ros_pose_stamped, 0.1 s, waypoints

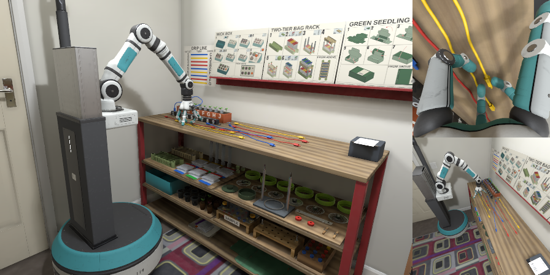R 555 -78 795, 0 -4 -100, -24 97 -3, 40, tips 0 -28 133, 112 -37 130, 16 23 132, -16 22 132, -112 -37 129. Base. Camera -623 -1312 1173, 71 65 -27, 68 -74 2
pose: {position: {x: 0.5553, y: -0.0777, z: 0.7954}, orientation: {x: 0.122, y: -0.992, z: 0.018, w: 0.004}}
gripper: {position: 0.0398}
thumb: {thumb_x: 0.0000, thumb_y: -0.0281, thumb_z: 0.1328}
index: {index_x: 0.1121, index_y: -0.0366, index_z: 0.1298}
middle: {middle_x: 0.0163, middle_y: 0.0227, middle_z: 0.1324}
ring: {ring_x: -0.0162, ring_y: 0.0225, ring_z: 0.1324}
little: {little_x: -0.1124, little_y: -0.0367, little_z: 0.1290}
base: {forward: 0.0000, left: 0.0000, turn_left: 0.000}

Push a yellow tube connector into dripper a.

pose: {position: {x: 0.5553, y: -0.0788, z: 0.7819}, orientation: {x: 0.122, y: -0.992, z: 0.019, w: 0.002}}
gripper: {position: 0.0402}
thumb: {thumb_x: 0.0000, thumb_y: -0.0289, thumb_z: 0.1337}
index: {index_x: 0.1138, index_y: -0.0372, index_z: 0.1279}
middle: {middle_x: 0.0172, middle_y: 0.0235, middle_z: 0.1324}
ring: {ring_x: -0.0172, ring_y: 0.0241, ring_z: 0.1328}
little: {little_x: -0.1125, little_y: -0.0367, little_z: 0.1290}
base: {forward: 0.0000, left: 0.0002, turn_left: 0.000}
